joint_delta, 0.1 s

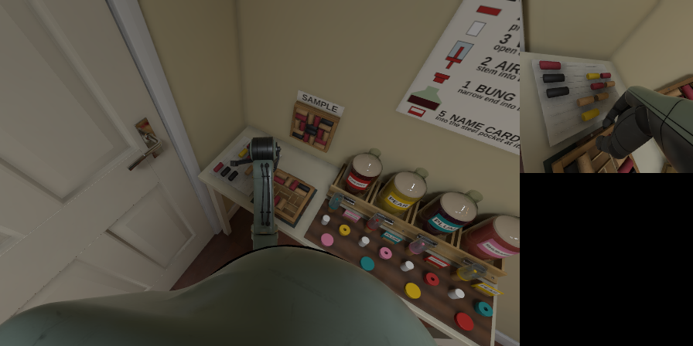R joints -22 15 109 -7 -95 -2, 577 192 73, -10 -16 -98, 93 34 -15, 10, tips 20 35 148, 21 77 150, 8 52 89, -13 48 80. Torso joints 552. Base. Head 21 55. Camera 97 26 802, 54 21 -82, 36 -93 0

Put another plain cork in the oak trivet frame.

R527514467599557358501t500501500i500500500m500500501r500500500 B500500500
